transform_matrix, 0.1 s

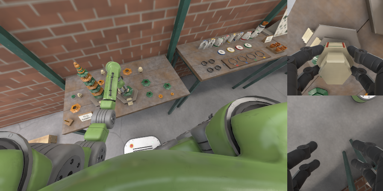R 167 -503 193, 0 0 -100, 58 81 0, 57, tips 18 -37 146, 18 36 147, -18 36 146, -18 -36 147. L 551 114 144, -1 1 -100, 69 73 0, 36, tips 19 26 145, 18 -26 145, -18 -27 146, -18 27 146. Base. Camera 96 -10 832, 48 -7 -87, -15 -99 0
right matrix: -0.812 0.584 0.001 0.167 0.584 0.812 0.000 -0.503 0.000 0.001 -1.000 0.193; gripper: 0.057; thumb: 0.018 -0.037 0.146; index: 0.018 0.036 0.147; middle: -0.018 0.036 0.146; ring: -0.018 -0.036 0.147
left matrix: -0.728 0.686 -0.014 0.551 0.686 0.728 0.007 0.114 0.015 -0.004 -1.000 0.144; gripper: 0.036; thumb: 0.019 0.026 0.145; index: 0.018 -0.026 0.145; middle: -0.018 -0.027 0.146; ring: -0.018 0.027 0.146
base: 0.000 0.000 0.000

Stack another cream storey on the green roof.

right matrix: -0.812 0.584 0.001 0.167 0.584 0.812 0.001 -0.503 0.000 0.001 -1.000 0.193; middle: -0.018 0.037 0.147; ring: -0.018 -0.037 0.147
left matrix: -0.659 0.752 -0.008 0.577 0.752 0.659 -0.001 0.084 0.004 -0.006 -1.000 0.135; gripper: 0.021; thumb: 0.018 0.013 0.141; index: 0.019 -0.005 0.138; middle: -0.017 -0.006 0.139; ring: -0.017 0.003 0.138
